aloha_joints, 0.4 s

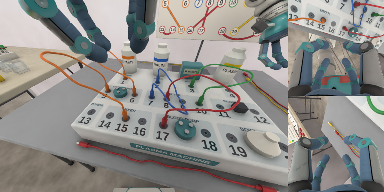R joints 97 49 -126 65 -53 104 -135, 420 -405 952, -70 -24 -67, 68 -52 -52, 44, tips 0 -29 123, 29 0 123, 0 29 123, -29 0 124. L joints 121 42 -97 129 -74 50 69, 285 30 1028, 3 -20 -98, 81 -56 14, 40, tips 0 27 123, 27 0 123, 0 -27 123, -27 0 123. Torso joints 451. Base. Head 0 41. Camera 162 0 1052, 75 0 -66, 0 -100 0
[2.117, 0.740, -1.695, 2.257, -1.283, 0.877, 1.205, 0.32, 0.000, 0.027, 0.123, 0.027, 0.000, 0.123, 0.000, -0.027, 0.123, -0.027, 0.000, 0.123, 1.690, 0.857, -2.194, 1.140, -0.917, 1.813, -2.361, 0.35, 0.000, -0.029, 0.123, 0.029, 0.000, 0.123, 0.000, 0.029, 0.123, -0.029, 0.000, 0.124, 0.451, 0.000, 0.000, 0.000, 0.001, 0.716]

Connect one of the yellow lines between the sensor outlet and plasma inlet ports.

[2.116, 0.740, -1.695, 2.255, -1.283, 0.877, 1.203, 0.32, 0.000, 0.027, 0.123, 0.027, 0.000, 0.123, 0.000, -0.027, 0.123, -0.027, 0.000, 0.123, 1.689, 0.859, -2.194, 1.140, -0.919, 1.813, -2.364, 0.35, 0.000, -0.029, 0.123, 0.029, 0.000, 0.123, 0.000, 0.029, 0.123, -0.029, 0.000, 0.123, 0.451, -0.001, 0.007, -0.143, 0.001, 0.716]
